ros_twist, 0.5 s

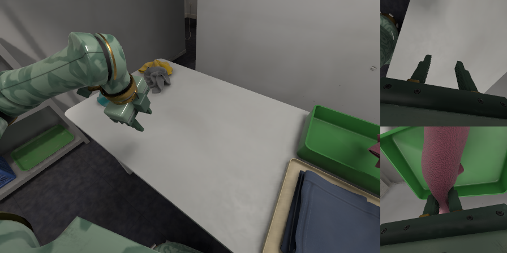R 619 -478 194, 17 -25 -95, 33 92 -18, 17. L 426 244 193, 26 1 -97, 97 0 26, 49. Base. Head 18 50. Camera 186 22 513, 61 20 -77, 31 -95 0

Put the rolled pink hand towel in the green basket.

right_twist: {linear: {x: 0.000, y: 0.000, z: 0.000}, angular: {x: 0.00, y: 0.00, z: 0.00}}
right_gripper: {position: 0.015}
left_twist: {linear: {x: 0.000, y: 0.000, z: 0.000}, angular: {x: 0.00, y: 0.00, z: 0.00}}
left_gripper: {position: 0.049}
cmd_vel: {linear: {x: -0.004, y: -0.059}, angular: {z: 0.046}}
head: {pan: 0.00, tilt: 0.00}
